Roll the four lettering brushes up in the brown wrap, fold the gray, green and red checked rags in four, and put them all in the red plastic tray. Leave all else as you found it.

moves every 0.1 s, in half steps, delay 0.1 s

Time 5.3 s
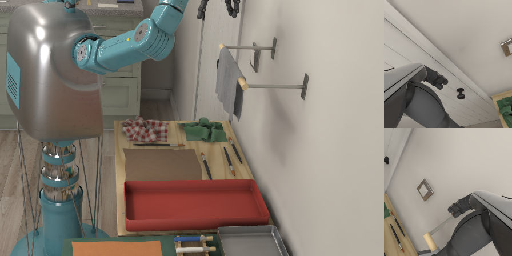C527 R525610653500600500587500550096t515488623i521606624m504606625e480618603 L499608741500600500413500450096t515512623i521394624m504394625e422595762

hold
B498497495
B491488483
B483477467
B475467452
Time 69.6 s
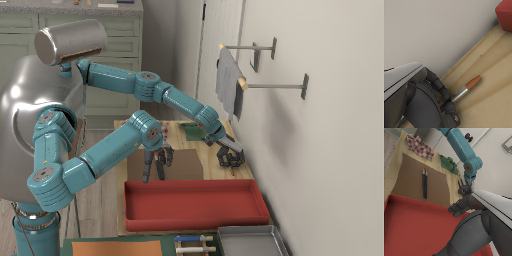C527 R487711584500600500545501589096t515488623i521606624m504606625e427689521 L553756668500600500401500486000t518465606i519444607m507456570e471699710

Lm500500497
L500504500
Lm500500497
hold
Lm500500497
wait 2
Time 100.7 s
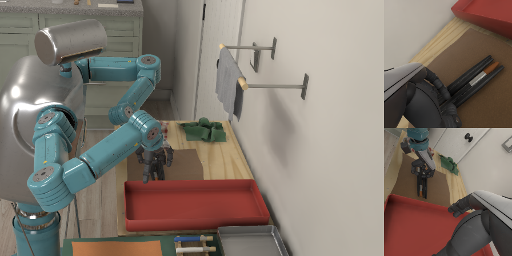C527 R487712584500600500545501589096t515488623i521606624m504606625e427689521 L480751657500600500402500478006t518469606i519439608m506456565e471687721

Lm500500506
Lm500500506
Lm500500505
Lm500500502
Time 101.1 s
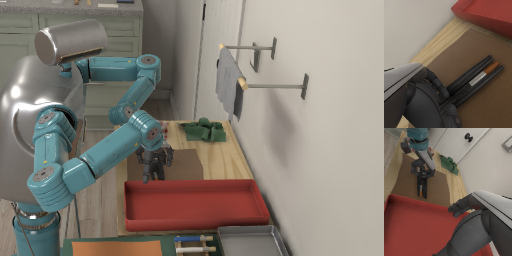C527 R487712584500600500545501589096t515488623i521606624m504606625e427689521 L480751657500600500402500478007t518469606i518437608m506457572e471687721

Lm500500502
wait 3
R500502500 L500494500e498512503
Re496490499 L498488499e496520507
Re494484498 L500482500e493516507
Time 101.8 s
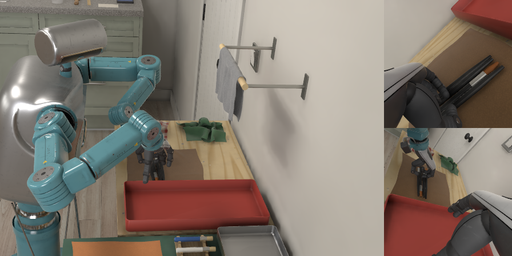C527 R487712584500600500545501589096t515488623i521606624m504606625e426688521 L480750657500600500402500478007t518469606i518437608m507457574e471689721

R500502500e491478499 L500478500e490510508
Re491474499 L500474500e486504507
Re491470499 L500470500e484498506
Re489468498 L500466500e484492506
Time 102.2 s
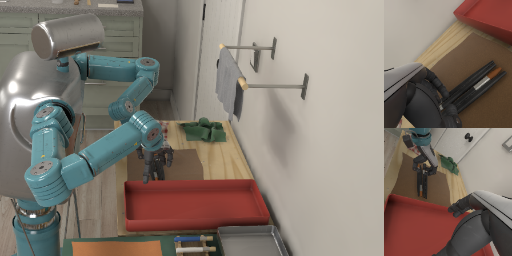C527 R487712584500600500545501589096t515488623i521606624m504606625e424682521 L480745657500600500402500478007t518469606i518437608m507457574e468690723

Re489464498 L500462500e482488505
Re491460499 L500460500e481486504
Re491458499 L500458500e481484504
Re493458500 L500458500e481484504
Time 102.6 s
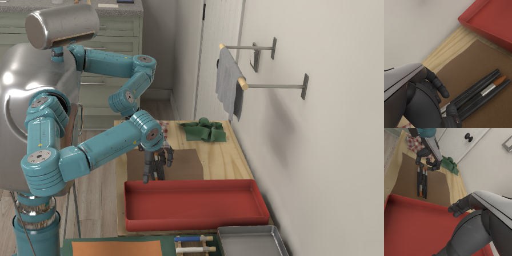C527 R487712584499600500545501589096t515488623i521606624m504606625e422674521 L480736657500600500402500478007t518469606i518437608m507457574e464687724

Re493458500 L500458500e482482502
Re494458501 L500460500e480482501
Re497458501 L500460500e480484501
Re497460501 L500462500e481486499
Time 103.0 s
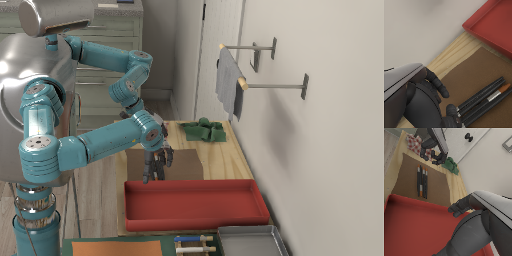C527 R487712584500600500545501589096t515488623i521606624m504606625e421665521 L480727657500600500402500478007t518469606i518437608m507457574e460683724

Re499464502 L500466500e483488500
R500498500e499468502 L500470500e484492499
Re500472500 L500474500e484496499
Re500478500 L500476500e485502497
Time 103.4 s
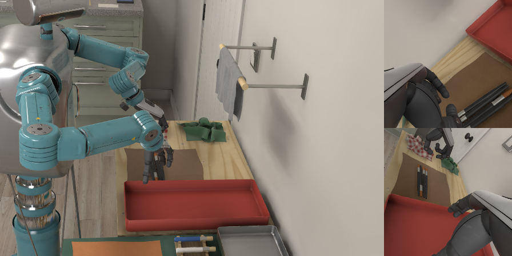C527 R487712584500600500545501589096t515488623i521606624m504606625e421657521 L480720657500600500402500478007t518469606i518437608m507457574e456681724

L500482500e488508497
R500498500 L500488500e489514495
Le489518495
hold
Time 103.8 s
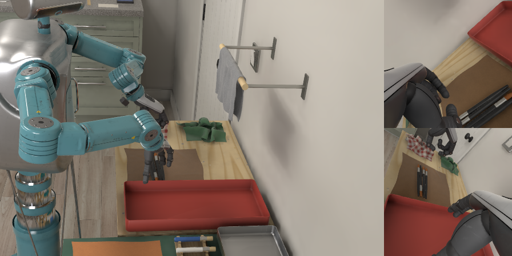C527 R487712584500600500545501589096t515488623i521606624m504606625e421655521 L480716657500600500402500478007t518469606i518437608m507457574e454684723

hold
hold
Lt500501502i500499503
Lt500507509i499490511m499499509
Lt500521517i500475517m498487533
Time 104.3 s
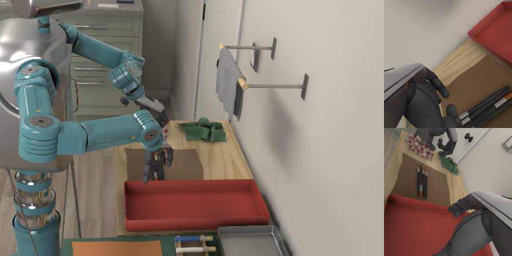C527 R487712584500600500545501589096t515488623i521606624m504606625e421655521 L480716657500600500402500478009t518470609i518435612m506457576e453684723

Lt499535516i501465513m498456548
Lt498535509i504471506m498442541
Lt498524501m500455519
Lt498511498i503492499m500475502
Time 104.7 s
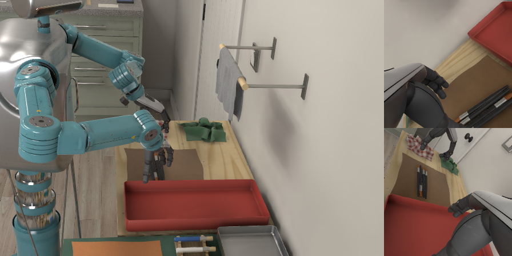C527 R487712584500600500545501589096t515488623i521606624m504606625e421655521 L480716657500600500402500478091t516508624i520398625m504406626e453684723

Lt499504499i501496499m500488499
hold
hold
hold
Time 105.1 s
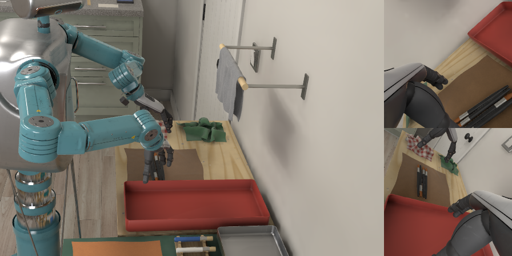C527 R487712584500600500545501589096t515488623i521606624m504606625e421655521 L480716657500600500402500478096t515512623i521394624m504394625e453684723

R499502504500502500500t500505501i500495501m500495500 L499502502t500496501i500505501m500506500
R499502512500506500500t500510501i500490501m500489500 L498504506t500490501i500510501m500512500
R500504517500510500500t500511501i500488501m500488500 L496508509500502500500t500488501i500512501m500512500e502492516
R500504522500512500500t500512500i500488500m500488500 L493510510t500487500i500508499m500512500e502486518
R499506526500514500500t500512500i500489500m500488500 L492510512500504500500t500488500i500509499m500512500e501488520
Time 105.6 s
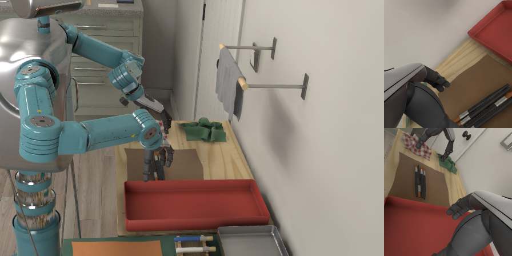C527 R487712587499600499550501587082t515498624i521594626m504595625e422655522 L480718658501600500402501479081t516502624i521406626m504405625e454683725

R500506532500516500500t500512500i500489500m500488500 L491512513t500488500i500511500m500512500e500490524
R500508536500518500500t500513500i500489500m500488500 L489516519500504500500t500486500i500512500m500512500e501486527
R501510542500522500500t500512500i500489500m500488500 L489518519500504500500t500488500i500512500m500512500e500480529
R500510546501524498500t500511500i500488500m500488500 L487520523499504502500t500490500i500512500m500512500e499480531
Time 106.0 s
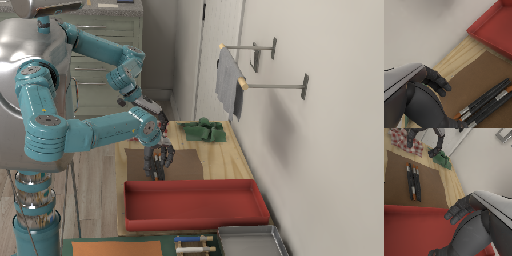C527 R487714594499600499561501580054t515513624i521581626m504581625e427654523 L477721662501600500402501482053t515487624i521418625m504420625e454680731

R500510550501526498500t500509500i500495500m500493500 L487520523499506502500t500491500i500511500m500505500e495490533
R500512550500528500500t500502500i500494500m500495500 L486522524500506500500t500498500i500505500m500505500e490502532
R500512553500528500500t500503500m500497500 L486522524500506500500t500497500i500503500m500503500
R500510553501528498500t500499500i500498500m500499500e555492530 L486522524500506500500t500501500m500501500
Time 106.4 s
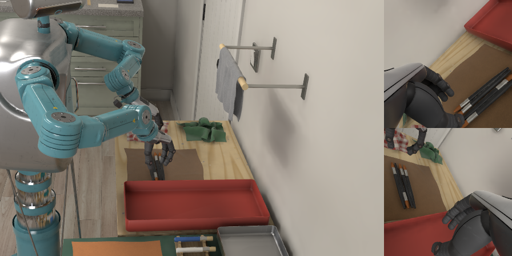C527 R488717605499600499575501566036t515521624i521572626m504572625e437653528 L475725667501600500401501486034t516478624i521429625m504428625e452679738

R499512552501528498500t500508499i500495499m500497499e558496536 L486522524500506500500t500495499i500504499m500501499
R495516550500528500500t500502500i500499500m500499500e560502543 L486522524500506500500t499500500i500501500m500501500
R492524548502526501500t500505499i500496499m500498499e556512542 L486524524502506501500t500496500i500502500m500502500
R486534546503524499500t500499500i500501500m500500501e552522545 L485524522t500499500i500499500m500501500
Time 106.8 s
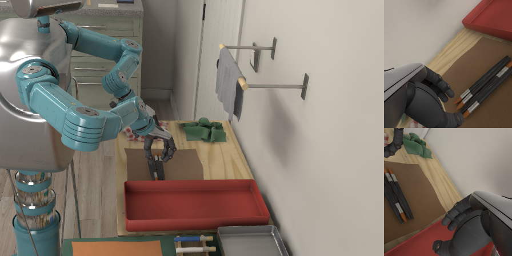C527 R487720616500600499587501549029t515525624i521568625m504569625e449654536 L472730672501600500400501491030t515476624i521432625m504430625e449681744

R478542543501522498500i500501500e551528549 L485526519500504500500t500499500i500499500
R474546543500522500500 L486526514
R472548541500522500500 L488528511499502502500
R472548539500520500500 L488530507
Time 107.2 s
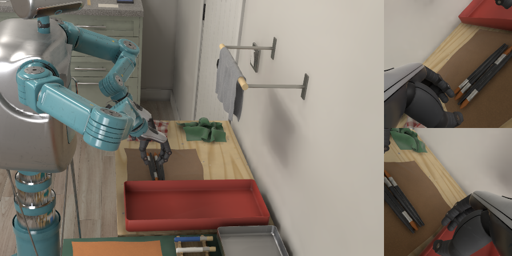C527 R482729626500600500594500534029t515525624i521569625m504569626e460661548 L468736676500600500400500493029t515475624i521431625m504431625e446683748

R470548530500516500500 L488532504
R469544520500510500500 L487530501
R468542508500506500500 L487528501
R470540502e500528514 L490524501
